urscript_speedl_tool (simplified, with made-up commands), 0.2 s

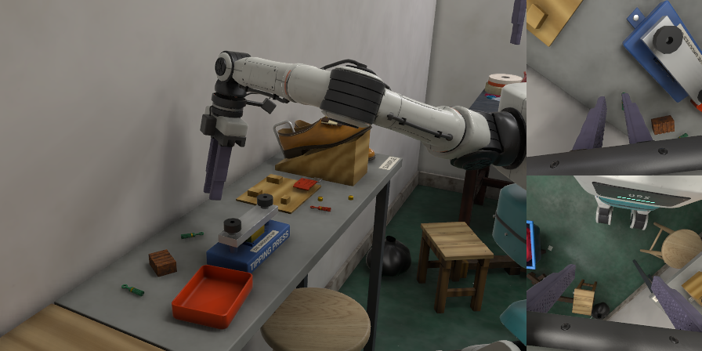R 632 206 1267, 0 100 0, -99 0 -12, 128. L -107 481 1053, -20 98 -9, 40 0 -92, 27. Base. Camera 570, 0 39 92, 100 0 0

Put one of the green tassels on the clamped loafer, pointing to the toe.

right: speedl(in_tool([0.000, 0.000, 0.000, 0.00, 0.00, 0.00]), a=5)
right: rq_move(0)
left: speedl(in_tool([-0.130, 0.066, 0.131, 0.06, -0.11, 0.29]), a=5)
left: rq_move(201)
set_base([0.000, 0.000, 0.00])
